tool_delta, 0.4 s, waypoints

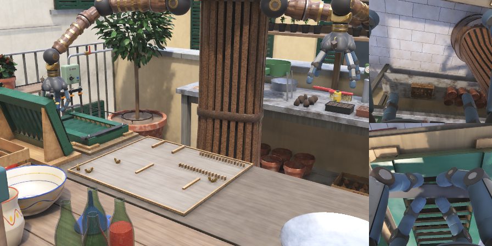R -680 610 2107, 1 100 0, 100 -1 8, 37, tips 0 -29 177, 28 -2 177, -2 28 177, -27 2 177. L 590 323 1584, 0 100 0, -95 0 -31, 195, tips 0 110 179, 110 0 179, 0 -110 179, -110 0 179. Base. Camera 728, 0 31 95, 100 -1 0

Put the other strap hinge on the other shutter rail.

R512476521501500492484t500510495i486510493m511488494r514488492 L500500501500500500500 B500500500
